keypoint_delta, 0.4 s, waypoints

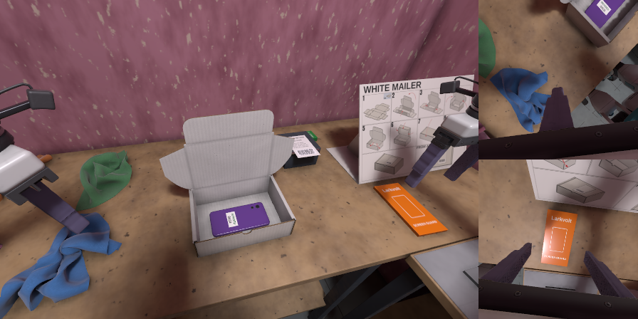R 475 352 345, 0 100 0, 98 0 19, 107. L -284 311 194, 13 99 4, 89 -10 -44, 0. Base. Head -6 40. Camera 473, 0 65 76, 100 0 0

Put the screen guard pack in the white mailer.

R498499499498502501507500502 L500500500504499498496500502 B500500500 E499500
